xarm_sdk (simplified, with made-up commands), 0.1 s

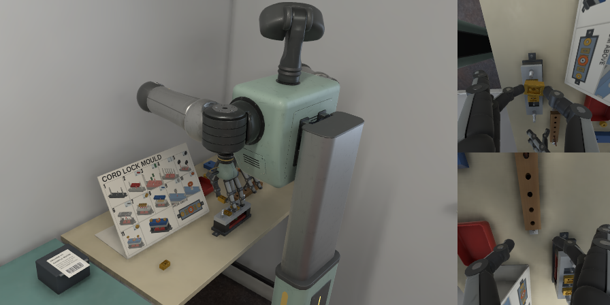R 401 -257 93, 0 0 -100, -100 -9 0, 66, tips 0 -43 145, 23 101 131, 0 41 147, -23 102 130. L 305 -58 153, -3 1 -100, 100 -3 -3, 29, tips 0 25 145, 23 -84 143, 0 -22 146, -23 -78 145. Base. Camera -600 1012 1018, 58 -69 -44, -74 -67 8
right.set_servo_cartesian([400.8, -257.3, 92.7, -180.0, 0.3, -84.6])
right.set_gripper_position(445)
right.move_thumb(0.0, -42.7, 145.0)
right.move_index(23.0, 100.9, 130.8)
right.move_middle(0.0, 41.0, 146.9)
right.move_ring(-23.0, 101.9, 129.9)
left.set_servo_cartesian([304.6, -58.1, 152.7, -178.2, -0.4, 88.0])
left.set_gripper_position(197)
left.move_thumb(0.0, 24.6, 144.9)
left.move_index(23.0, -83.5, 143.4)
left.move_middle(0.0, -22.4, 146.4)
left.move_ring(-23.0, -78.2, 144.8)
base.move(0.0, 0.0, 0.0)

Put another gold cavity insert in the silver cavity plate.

right.set_servo_cartesian([400.4, -256.8, 92.3, -180.0, 0.2, -84.6])
right.set_gripper_position(447)
right.move_thumb(0.0, -42.6, 145.0)
right.move_index(23.0, 103.2, 128.5)
right.move_middle(0.0, 41.3, 147.0)
right.move_ring(-23.0, 102.8, 129.4)
left.set_servo_cartesian([302.8, -97.8, 155.6, -178.2, -0.1, 93.5])
left.set_gripper_position(99)
left.move_thumb(0.0, 17.1, 142.8)
left.move_index(23.0, -88.1, 139.3)
left.move_middle(0.0, -11.4, 143.1)
left.move_ring(-23.0, -78.3, 144.7)
base.move(-0.1, -0.1, 0.0)
